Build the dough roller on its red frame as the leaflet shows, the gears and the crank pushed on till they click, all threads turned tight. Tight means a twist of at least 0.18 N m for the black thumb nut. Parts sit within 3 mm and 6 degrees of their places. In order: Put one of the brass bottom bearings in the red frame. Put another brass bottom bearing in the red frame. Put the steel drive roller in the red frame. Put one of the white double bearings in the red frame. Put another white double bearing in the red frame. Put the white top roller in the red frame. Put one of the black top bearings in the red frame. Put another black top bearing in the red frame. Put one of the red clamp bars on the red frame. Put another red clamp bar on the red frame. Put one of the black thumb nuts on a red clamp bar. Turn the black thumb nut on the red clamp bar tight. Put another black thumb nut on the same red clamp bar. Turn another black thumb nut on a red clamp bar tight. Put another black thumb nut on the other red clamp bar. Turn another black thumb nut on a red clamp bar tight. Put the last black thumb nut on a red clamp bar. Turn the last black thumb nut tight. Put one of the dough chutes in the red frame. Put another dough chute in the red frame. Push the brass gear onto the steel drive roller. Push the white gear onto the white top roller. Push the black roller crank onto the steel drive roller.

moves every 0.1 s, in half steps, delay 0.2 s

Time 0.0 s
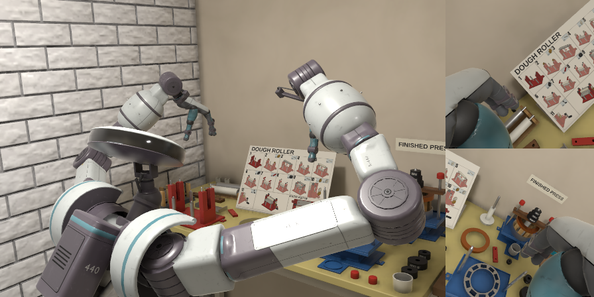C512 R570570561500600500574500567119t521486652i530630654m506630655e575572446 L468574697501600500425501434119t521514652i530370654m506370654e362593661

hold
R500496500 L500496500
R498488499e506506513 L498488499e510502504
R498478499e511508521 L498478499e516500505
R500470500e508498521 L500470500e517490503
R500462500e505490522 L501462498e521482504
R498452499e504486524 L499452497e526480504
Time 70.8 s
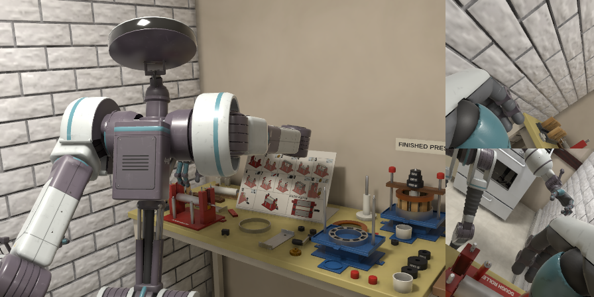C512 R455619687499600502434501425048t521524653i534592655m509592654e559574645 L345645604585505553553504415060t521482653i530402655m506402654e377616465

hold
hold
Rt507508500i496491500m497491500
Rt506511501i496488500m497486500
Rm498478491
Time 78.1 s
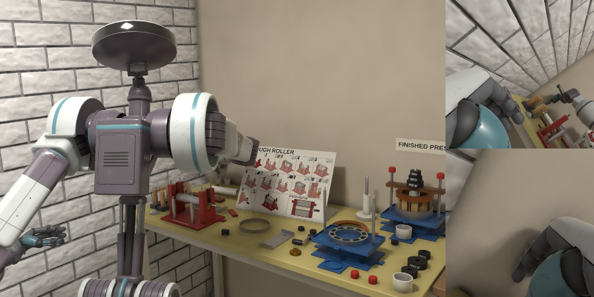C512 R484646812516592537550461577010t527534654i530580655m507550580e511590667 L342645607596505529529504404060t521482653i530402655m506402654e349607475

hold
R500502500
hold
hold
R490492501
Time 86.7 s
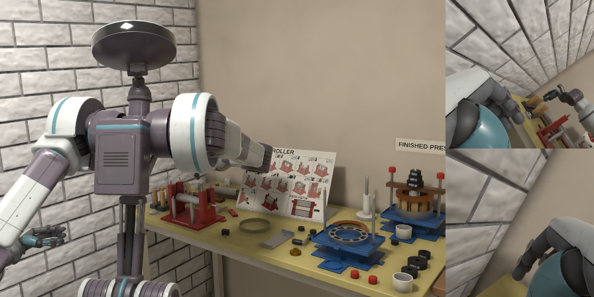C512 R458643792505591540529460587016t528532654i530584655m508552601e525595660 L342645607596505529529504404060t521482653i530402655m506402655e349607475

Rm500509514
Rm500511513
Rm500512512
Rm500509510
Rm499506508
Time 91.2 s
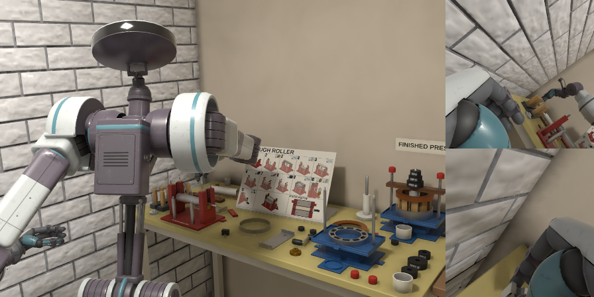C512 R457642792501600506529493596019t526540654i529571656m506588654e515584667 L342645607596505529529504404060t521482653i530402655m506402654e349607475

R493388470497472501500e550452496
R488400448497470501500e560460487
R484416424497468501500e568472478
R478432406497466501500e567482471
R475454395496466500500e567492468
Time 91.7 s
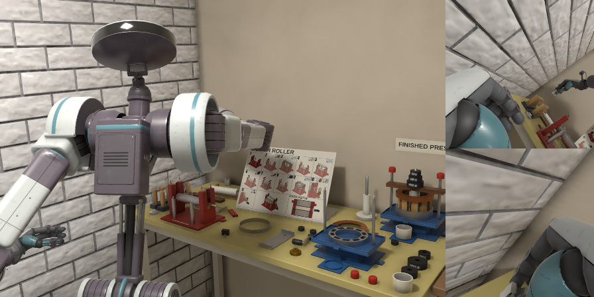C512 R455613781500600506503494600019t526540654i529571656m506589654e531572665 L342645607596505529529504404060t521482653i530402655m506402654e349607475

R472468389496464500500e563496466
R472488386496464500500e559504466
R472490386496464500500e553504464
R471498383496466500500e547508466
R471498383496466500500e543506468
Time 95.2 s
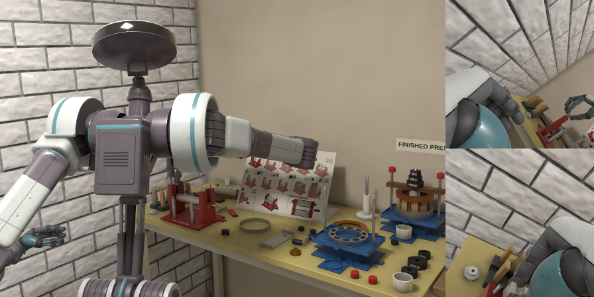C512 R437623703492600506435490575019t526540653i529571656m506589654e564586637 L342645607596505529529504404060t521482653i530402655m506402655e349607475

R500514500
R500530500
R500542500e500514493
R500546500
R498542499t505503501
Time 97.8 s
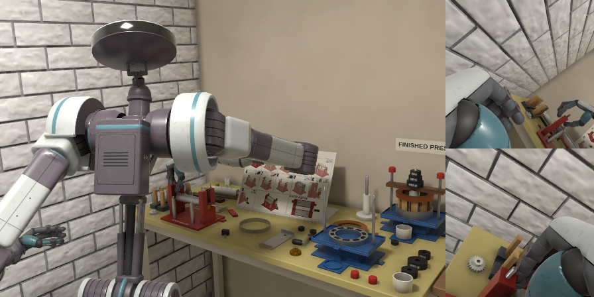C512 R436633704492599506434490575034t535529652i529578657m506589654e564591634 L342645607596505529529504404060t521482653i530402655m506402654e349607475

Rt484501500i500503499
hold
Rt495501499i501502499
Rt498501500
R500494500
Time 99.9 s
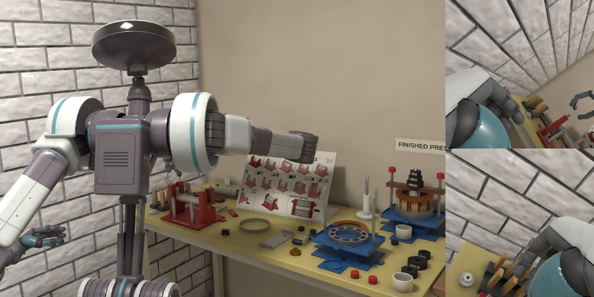C512 R437615704492599506435490575033t527524654i530589655m506565646e564581638 L342645607596505529529504404060t521482653i530402655m506402654e349607475

Rm500484484
Rm500486484
Rm501488483
Rm501493486
Rm500497489
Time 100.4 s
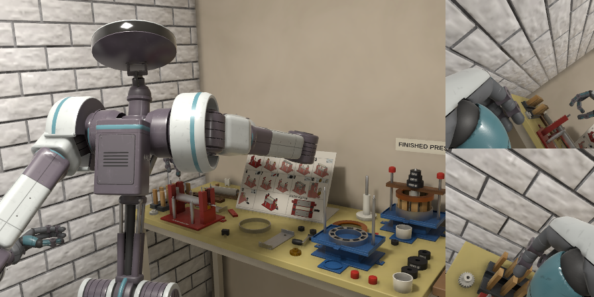C512 R437615704492599506435490575019t528525654i530590655m507538622e564581638 L342645607596505529529504404060t521482653i530402655m506402654e349607475

R501500503m500500492
R508504517501500498500m500501493
R520510536504500498500m500502493
R534520563507502493500m500502493
R545526587509502489500m500502493
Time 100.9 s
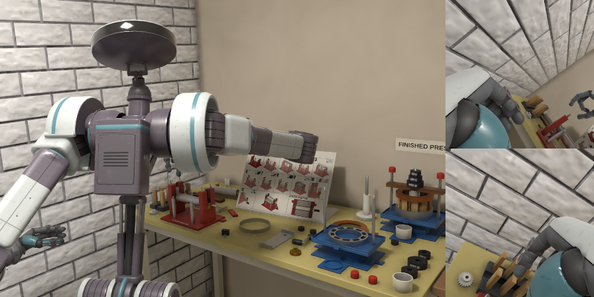C512 R438615706493600507434490575017t528525654i530590655m508535605e564581638 L342645607596505529529504404060t521482653i530402655m506402654e349607475

R549528599513502487500m500503494e495492509
R549528599517502484500m500503494e494492510
R550528597518502483500m500503494e490496513
R550530597519502481500m500503494e486502515
R551528600520502479500m500504494e483502516
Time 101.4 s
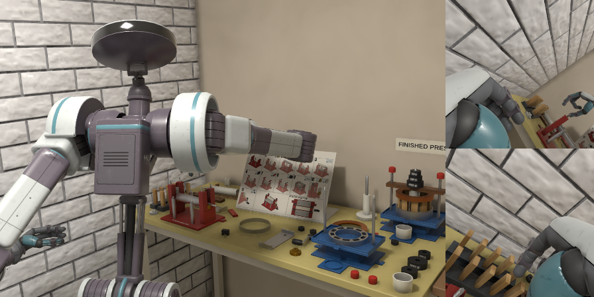C512 R451622731505598518434490575019t528525654i530590655m508539594e562580641 L342645607596505529529504404060t521482653i530402655m506402654e349607475

R549530599522502480500m500504495e480504518
R549530599522502480500m500504495e478504517
R550532597520502479500m500505495e474508519
R549530596521502478500m500505496e470510522
R550532597520504479500m500504497e467512522
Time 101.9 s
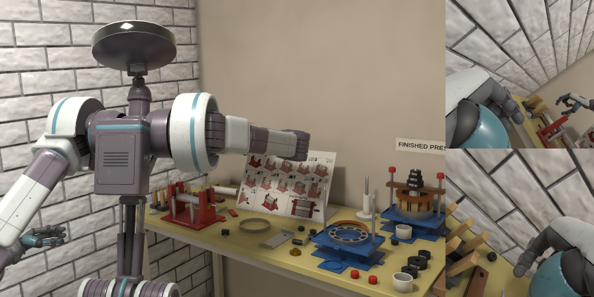C512 R465630758522591534434489574022t528525654i530590655m508545584e556581646 L342645607596505529529504404060t521482653i530402655m506402654e349607475

R549530599519502481500e464512525
R549530599519502481500e459512524
R549532599518502483500e455514526
R549530599517502484500e450512528
R546534592513500487500e447512528
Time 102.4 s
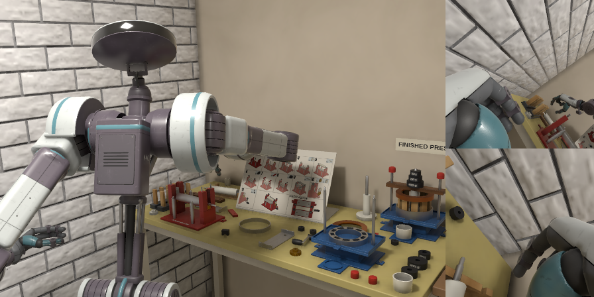C512 R480639786539579547434489574025t528525654i530590655m508550580e545583653 L342645607596505529529504404060t521482653i530402655m506402655e349607475

R541530582512500489500e445510527
R527528555
R514524527
R506514509503500499500
hold
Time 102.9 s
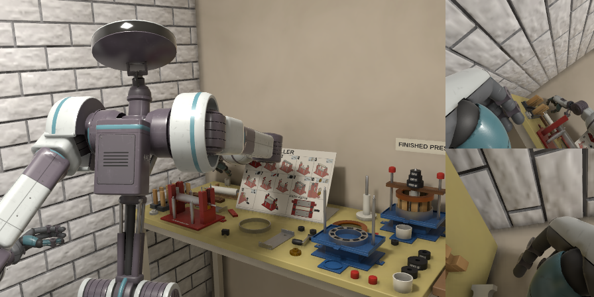C512 R490646806546571553433489574025t528525654i530590655m508550580e533586660 L342645607596505529529504404060t521482653i530402655m506402654e349607475

R497498501
hold
hold
hold
Re502488504
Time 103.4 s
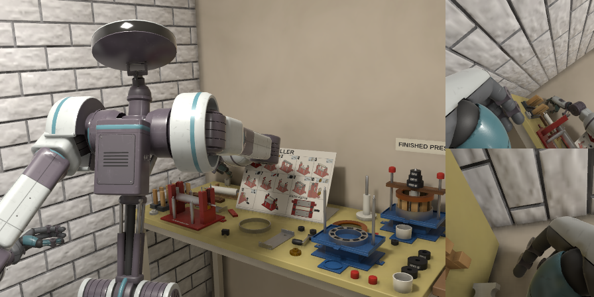C512 R491648807546571553433489574025t528525654i530590655m508550580e533586660 L342645607596505529529504404060t521482653i530402655m506402654e349607475

Re504466509
Re503452514
Re500448514
Re498448515
Re495446516
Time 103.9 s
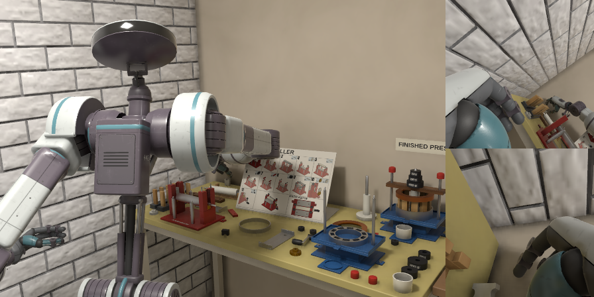C512 R491648807547570553433488574025t528525654i530590655m508550580e533578662 L342645607596505529529504404060t521482653i530402655m506402655e349607475

R500498500e491448515
Re488448516
Re484448514
Re482452514
R499498502500500500500e479452515
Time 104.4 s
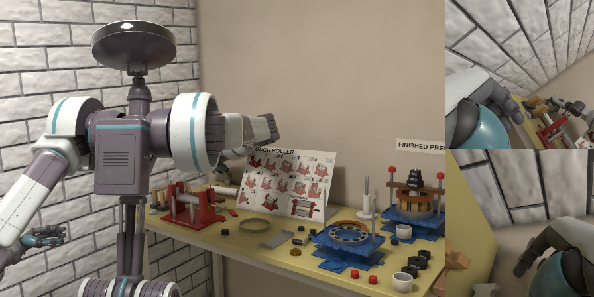C512 R491648807547571553433488573025t528525654i530590655m508550580e531564666 L342645607596505529529504404060t521482653i530402655m506402654e349607475

Re477456514
Re475458513
Re478466510
hold
hold
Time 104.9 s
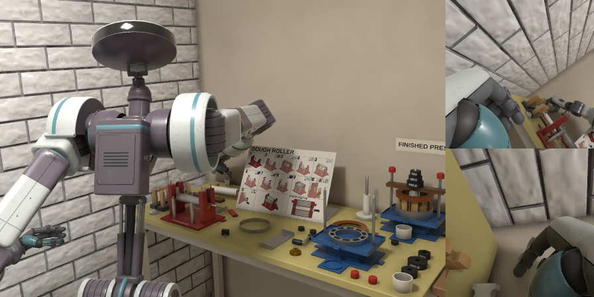C512 R491648807547570554433488573025t528525654i530590655m508550580e525554669 L342645607596505529529504404060t521482653i530402655m506402654e349607475

R500500500
hold
hold
R501508491500494500500
R502518485500488500500
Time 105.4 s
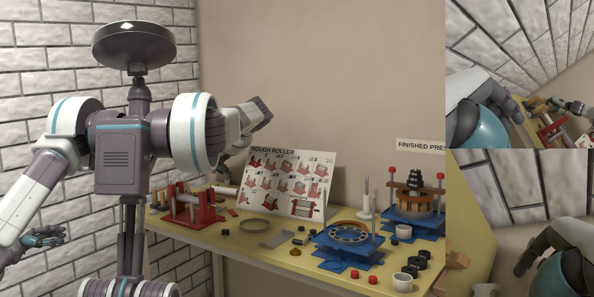C512 R491648807547571553433489574025t528525654i530590655m508550580e525553669 L342645607596505529529504404060t521482653i530402655m506402654e349607475

R505530484500488500500
R505534489500490500500
R501530494
R498518499
R497508501
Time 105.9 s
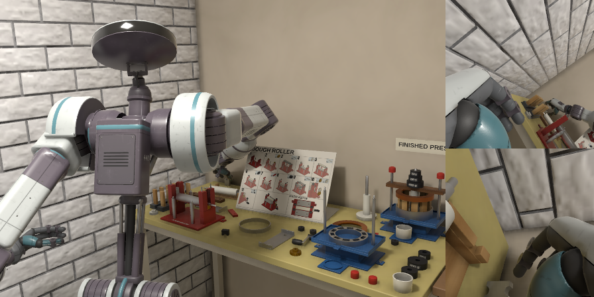C512 R491654804542571557427489568025t528525654i530590655m508550580e530559667 L343645607596505529529504404060t521482653i530402655m506402655e349607475

hold
hold
hold
Rt500510500i500493500
Rt500513500i500487500
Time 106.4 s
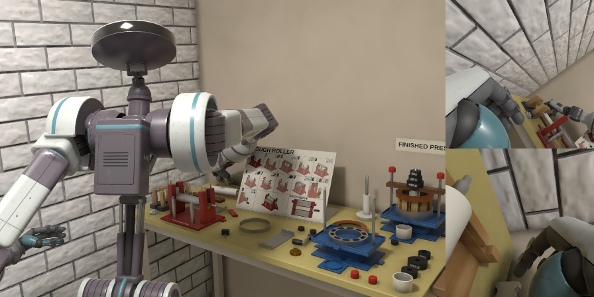C512 R491656804542571557427489568025t528525654i530590655m508550580e529560667 L342645607596505529529504404060t521482653i530402655m506402654e349607475

Ri500487500
Ri500491500
hold
hold
hold
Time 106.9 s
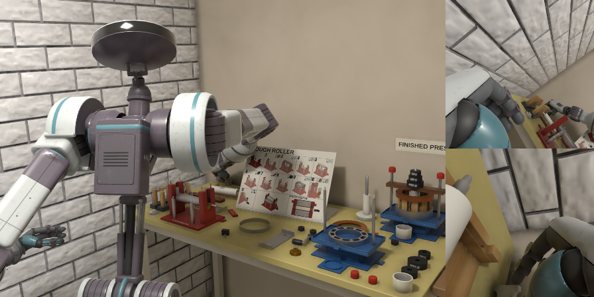C512 R491656804542571557427489567005t528537654i530575655m508550580e529560667 L342645607596505529529504404060t521482653i530402655m506402654e349607475

hold
hold
Rt500487500i500511500
hold
Rt500490500i500512500
Ri500508500
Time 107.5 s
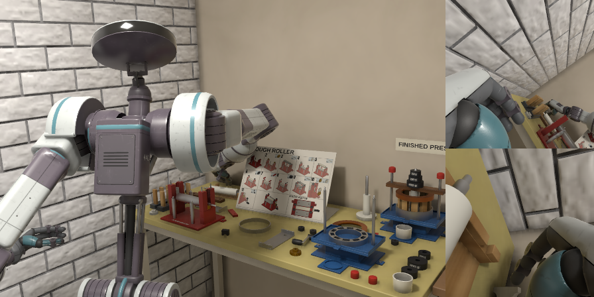C512 R491656804542571557427489567017t528528654i530582655m508550580e529560667 L342645607596505529529504404060t521482653i530402655m506402654e349607475

hold
hold
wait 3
R500492500
R500482500
R500468500
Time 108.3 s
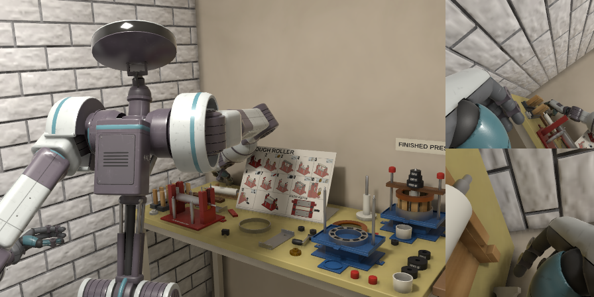C512 R491656804542571557427489567025t528525654i530590655m508550580e530560667 L342645607596505529529504404060t521482653i530402655m506402654e349607475

R501464498e502462501
R500470500e502468501
R500480500e500480500
R501496498499500502500e500492500
hold
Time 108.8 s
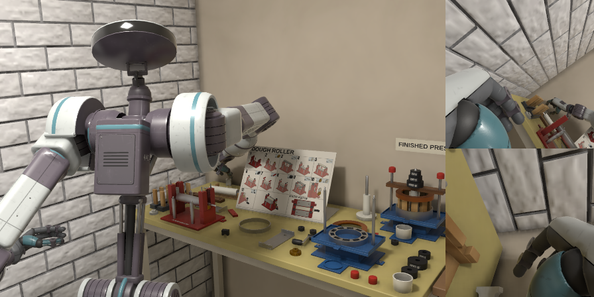C512 R491648804542571557427489567025t528525654i530590655m508550580e530553667 L342645607596505529529504404060t521482653i530402655m506402654e349607475

R500504500
hold
hold
hold
R498498499499510506500
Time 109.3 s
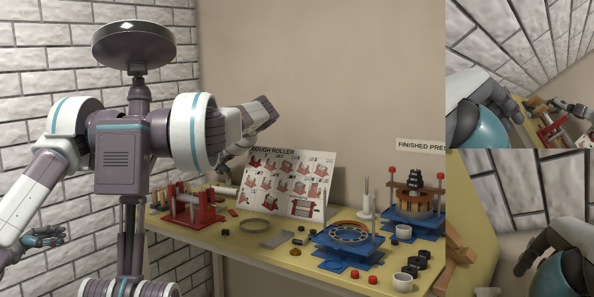C512 R491647804541571557427488567025t528525654i530590655m508550580e530552667 L342645607596505529529504404060t521482653i530402655m506402654e349607475

R498494499498522515500
R498488499499538525500
R500488500500552535500
R500488500501558540500e493520503
R501490498505560541500e491522504
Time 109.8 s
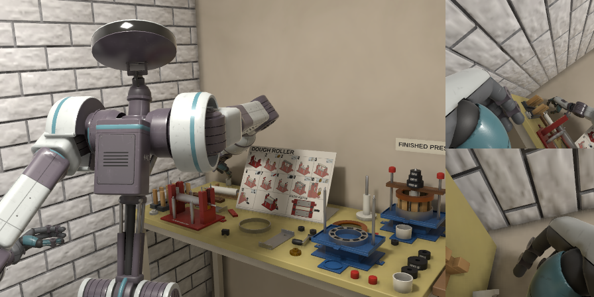C512 R491646803542578547446480581025t528525654i530590655m508550580e530554667 L342645607596505529529504404060t521482653i530402655m506402654e349607475

R499490497512560538500e492530502
R500490496516560536500e489534503
R499490494518560535500e483534504
R500486496520558532500e480530506
R511498502517542522500e481526505
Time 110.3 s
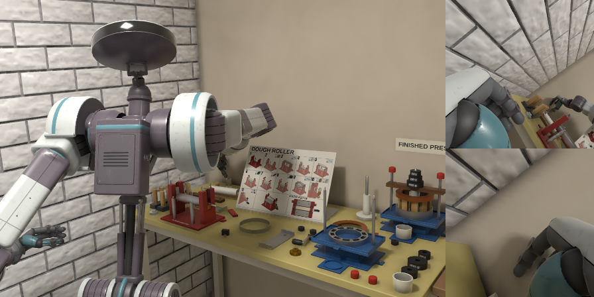C512 R491643802532589532508463593025t528525654i530590655m508550580e527561668 L342645607596505529529504404060t521482653i530402655m506402655e349607475

R521508511511524509500
R520520513506510501500
R509532508
R502520504
R501504503
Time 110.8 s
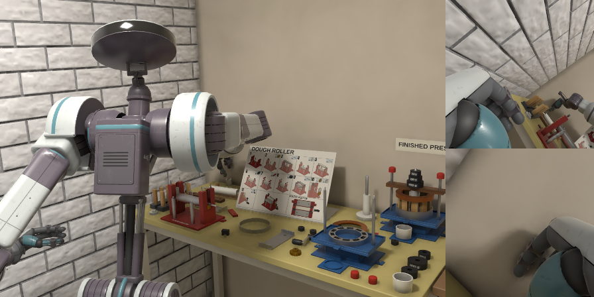C512 R494646803528590534538458582025t528525654i530590655m508550580e523568669 L342645607596505529529504404060t521482653i530402655m506402654e349607475

hold
Ri499500499
Rt500509500i500492499
Ri500491500
hold
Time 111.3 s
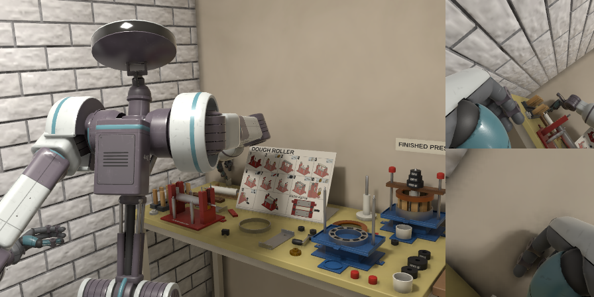C512 R494647804528590534538457582024t528525654i530590655m508550580e523568669 L342645607596505529529504404060t521482653i530402655m506402654e349607475

Rt500503500
hold
Ri500499500
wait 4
R497512501499498502500
R494528501499496502500
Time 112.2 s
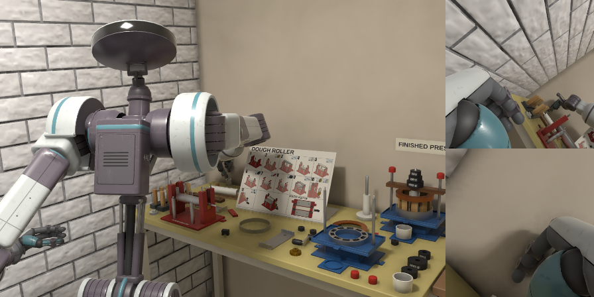C512 R494647804528590534538457582011t528534654i530580655m508550580e523568669 L342645607596505529529504404060t521482653i530402655m506402654e349607475

R494542501500496500500
R497544501e487520502
R498534499500498500500e489514503
R497518501
R500506500
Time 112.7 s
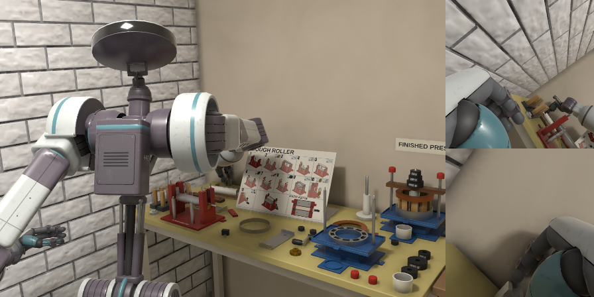C512 R493657804527590534535458583011t528534654i530580655m508550580e520574669 L342645607596505529529504404060t521482653i530402655m506402655e349607475

hold
R500502500
hold
hold
R500490500
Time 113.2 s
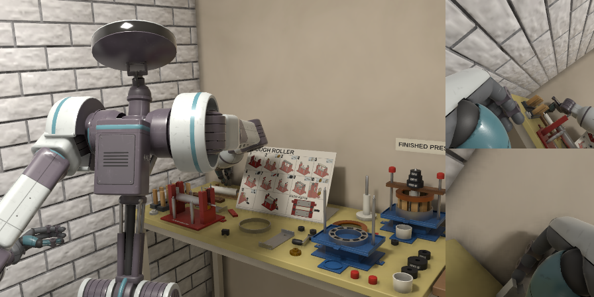C512 R493657804527590535535458583011t528534654i530580655m508550580e520574669 L342645607596505529529504404060t521482653i530402655m506402655e349607475

R500476500
R500462500
R502456501
R502462501e509474501
R500476500500502500500e503480502
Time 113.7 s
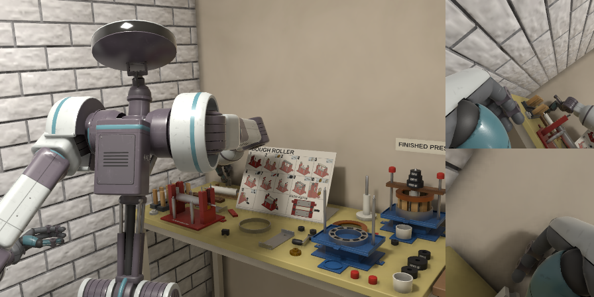C512 R493650804527590535535457583011t528534654i530580655m508550580e522571668 L342645607596505529529504404060t521482653i530402655m506402654e349607475

hold
R500500500500500500500
hold
hold
R500514500500496500500
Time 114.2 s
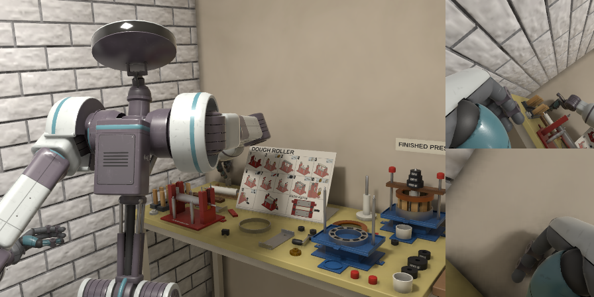C512 R493647804527590535536457583011t528534654i530580655m508550580e523568669 L342645607596505529529504404060t521482653i530402655m506402654e349607475

R500528500500492500500
R501542498500492500500
R501542498500494500500
R500536500
R500520500
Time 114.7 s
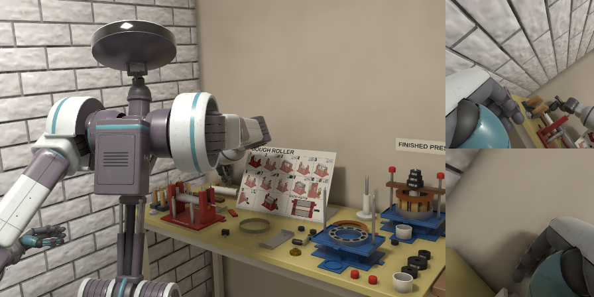C512 R493655804525590536531458585011t528534654i530580655m508550580e523573668 L342645607596505529529504404060t521482653i530402655m506402655e349607475

R498508499e496498502
hold
hold
hold
hold
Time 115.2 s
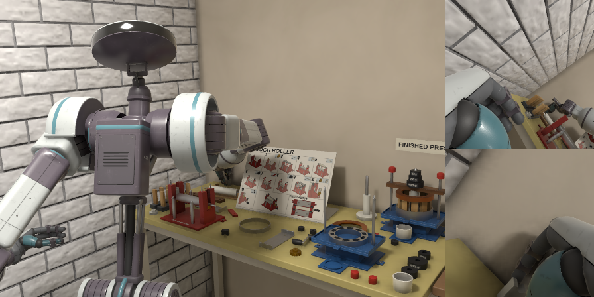C512 R493658804525590536531457585011t528534654i530580655m508550580e522574668 L342645607596505529529504404060t521482653i530402655m506402654e349607475

hold
Rt500508500i500489500
hold
Ri500490500
Rt500505500i500492499
Rt499508498i500489497
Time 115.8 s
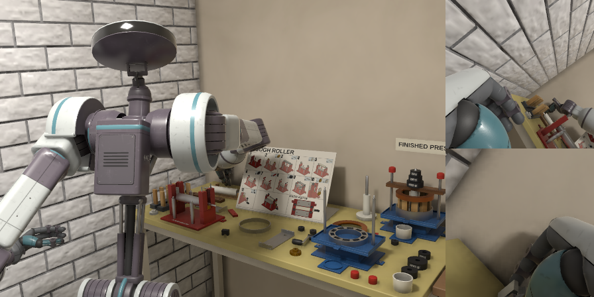C512 R493658804525590536531457585002t528539654i530573656m508550580e522574668 L342645607596505529529504404060t521482653i530402655m506402654e349607475

Rt499511497i499488496
Rt499513495
Rt500516495
Rt501518494
hold
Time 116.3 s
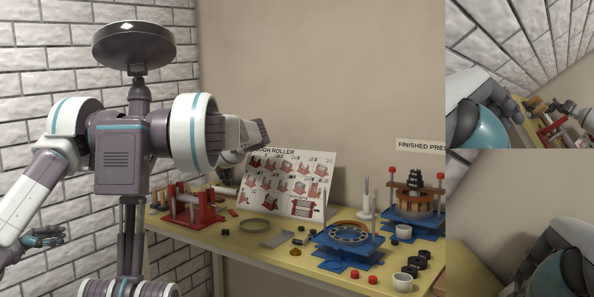C512 R493658804525590536531457585000t526540654i530571656m508550580e522574668 L342645607596505529529504404060t521482653i530402655m506402654e349607475

hold
R499480502
R492458497500498500500
R466436491497494501500
R436434482491488499500e507448504
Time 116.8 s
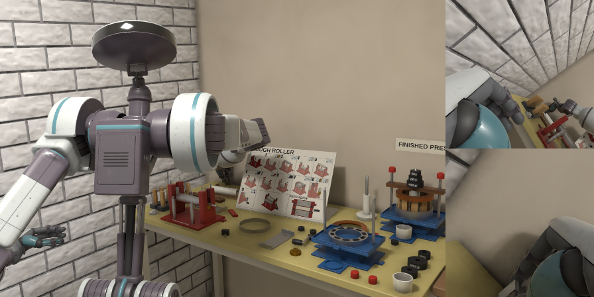C512 R492653804525590536531457585000t526541653i530572656m508550580e524571668 L342645607596505529529504404060t521482653i530402655m506402655e349607475

R410448475488484500500e492452509
R393474471487482499500e479468511
R385504469485480498500e467488515
R391518470488480497500e463498515
R413538477489484498500e459514512
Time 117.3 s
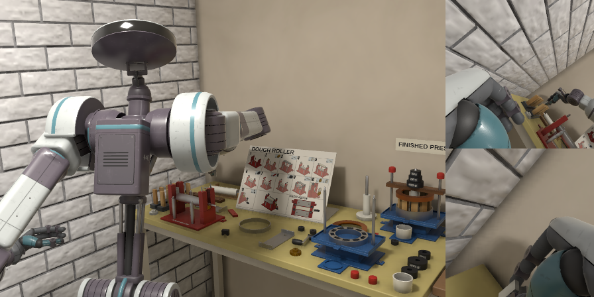C512 R468644797521593530517466593000t526541653i530572656m508550580e521562670 L342645607596505529529504404060t521482653i530402655m506402655e349607475

R436558482491490499500e460528508
R464558490496494500500e472532504
R488538497e486522500
R500518500
hold
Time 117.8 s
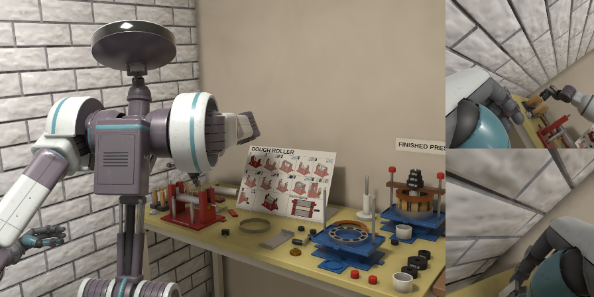C512 R453655793520594527508471595000t526541653i530572656m508550580e512568672 L342645607596505529529504404060t521482653i530402655m506402654e349607475

hold
hold
hold
R500504500
R500508500
R500510500
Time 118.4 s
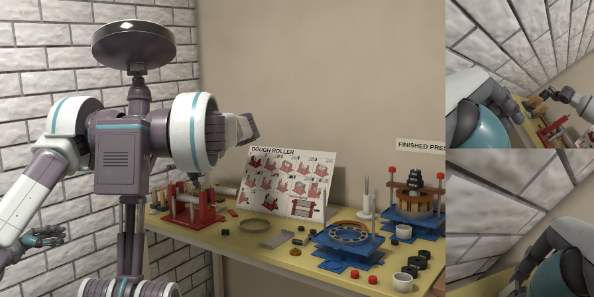C512 R453656793519594527508471595000t526541653i530572656m508550580e512568672 L342645607596505529529504404060t521482653i530402655m506402655e349607475

R500508500
R500508500
R500500500
hold
hold
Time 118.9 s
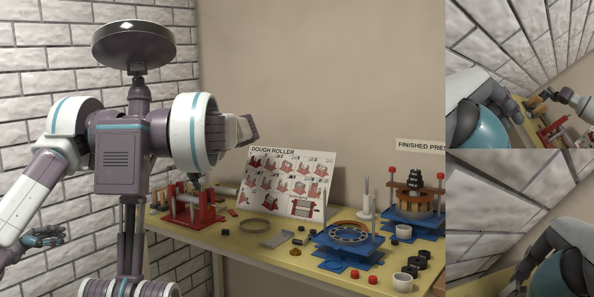C512 R453658793519594527508471595000t526542653i530573656m508550580e512569672 L342645607596505529529504404060t521482653i530402655m506402654e349607475

hold
hold
hold
Rt500498501i500492498
Rt506489500i500506501
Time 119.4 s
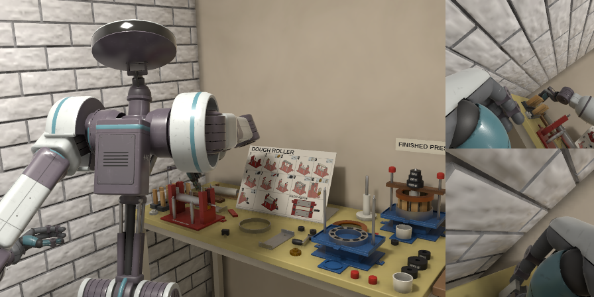C512 R453658793519594527508471595000t526542653i530573656m508550580e512569672 L342645607596505529529504404060t521482653i530402655m506402654e349607475

Rt509484499i500509501
Rt511484497i500512501
Rt501497499i500504499
Rt495506501i500499498
Rt493509502
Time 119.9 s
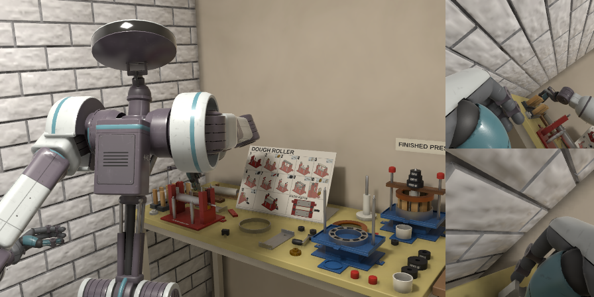C512 R453658793519594527508471595021t536525652i530582657m508550580e512569672 L342645607596505529529504404060t521482653i530402655m506402654e349607475

hold
hold
Rt499501500
hold
hold
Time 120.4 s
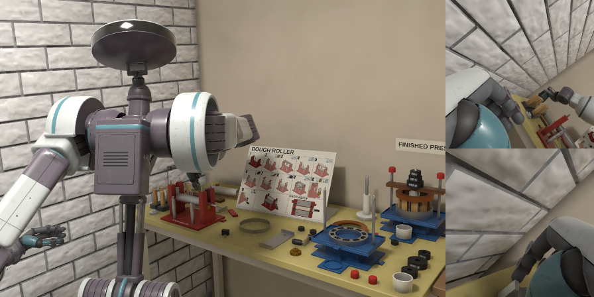C512 R453658793519594527508471595011t528534654i530580655m508550580e512569672 L342645607596505529529504404060t521482653i530402655m506402655e349607475

R500472500i500501499
R500442500
R500432500e513458501
R499450497e509464501
R500470500
R500492500
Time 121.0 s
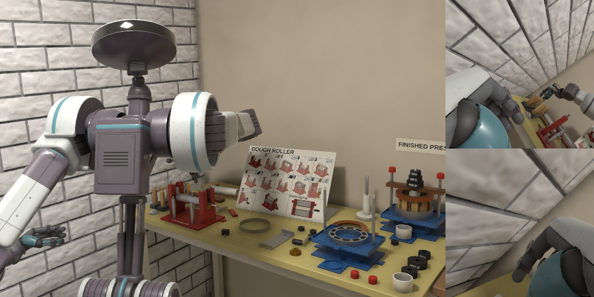C512 R453645793519594527508471595011t528534654i530581654m508550580e515562672 L342645607596505529529504404060t521482653i530402655m506402654e349607475

hold
hold
hold
hold
Rt500497500i500503500m500500511
Rm501502513
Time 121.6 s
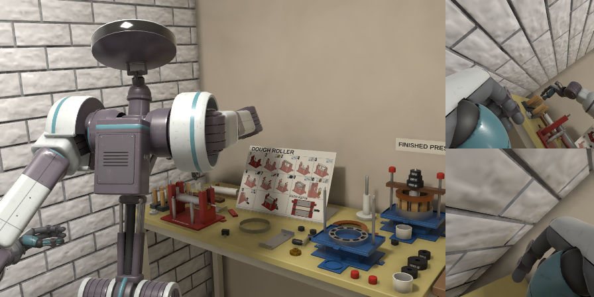C512 R453644793519594527508471595011t528534654i530581654m508550580e515561672 L342645607596505529529504404060t521482653i530402655m506402654e349607475

Rm500502513
Rt500499500m500504514
Rm499505514
Rm499507514
Rm499508514
